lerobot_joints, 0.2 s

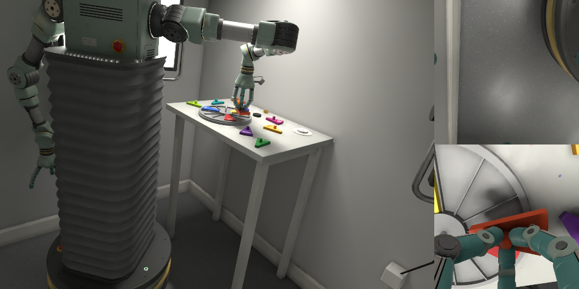R joints 42 93 -60 124 -124 87 0, 300 -466 940, 1 0 -100, -99 -13 -1, 7, tips 0 -12 146, 9 6 146, -10 6 146. L joints 7 42 -91 58 -164 20 -25, 106 387 456, 0 0 -100, 0 -100 0, 142, tips 0 82 147, 71 -41 147, -71 -41 147. Torso joints 431. Base. Camera -1027 -555 1288, 92 12 -38, 18 -97 13
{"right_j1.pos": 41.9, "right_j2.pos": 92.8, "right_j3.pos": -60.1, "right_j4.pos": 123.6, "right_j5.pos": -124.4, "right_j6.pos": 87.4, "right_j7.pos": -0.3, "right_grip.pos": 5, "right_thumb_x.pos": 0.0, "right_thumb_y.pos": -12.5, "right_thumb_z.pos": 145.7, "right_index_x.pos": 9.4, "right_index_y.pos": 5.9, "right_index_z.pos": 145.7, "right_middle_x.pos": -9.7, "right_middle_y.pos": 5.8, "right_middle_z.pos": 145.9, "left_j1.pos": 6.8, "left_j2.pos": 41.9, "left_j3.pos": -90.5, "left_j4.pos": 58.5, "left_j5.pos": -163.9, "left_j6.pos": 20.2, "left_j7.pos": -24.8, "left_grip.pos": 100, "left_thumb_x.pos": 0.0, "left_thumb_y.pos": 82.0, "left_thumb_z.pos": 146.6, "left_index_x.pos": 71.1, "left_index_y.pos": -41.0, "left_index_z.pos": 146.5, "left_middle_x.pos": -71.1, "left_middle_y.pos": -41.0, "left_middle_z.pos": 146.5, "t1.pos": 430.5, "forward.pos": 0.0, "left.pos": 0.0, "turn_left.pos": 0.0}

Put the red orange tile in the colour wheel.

{"right_j1.pos": 41.1, "right_j2.pos": 88.4, "right_j3.pos": -59.6, "right_j4.pos": 123.3, "right_j5.pos": -127.9, "right_j6.pos": 89.2, "right_j7.pos": -6.1, "right_grip.pos": 0, "right_thumb_x.pos": 0.0, "right_thumb_y.pos": -0.9, "right_thumb_z.pos": 139.8, "right_index_x.pos": -5.2, "right_index_y.pos": -3.5, "right_index_z.pos": 136.2, "right_middle_x.pos": 5.3, "right_middle_y.pos": -2.2, "right_middle_z.pos": 136.8, "left_j1.pos": 6.7, "left_j2.pos": 42.0, "left_j3.pos": -90.4, "left_j4.pos": 58.5, "left_j5.pos": -164.1, "left_j6.pos": 20.2, "left_j7.pos": -24.8, "left_grip.pos": 100, "left_thumb_x.pos": 0.0, "left_thumb_y.pos": 82.0, "left_thumb_z.pos": 146.6, "left_index_x.pos": 71.1, "left_index_y.pos": -41.1, "left_index_z.pos": 146.5, "left_middle_x.pos": -71.1, "left_middle_y.pos": -41.0, "left_middle_z.pos": 146.5, "t1.pos": 430.5, "forward.pos": 0.0, "left.pos": 0.0, "turn_left.pos": 0.0}
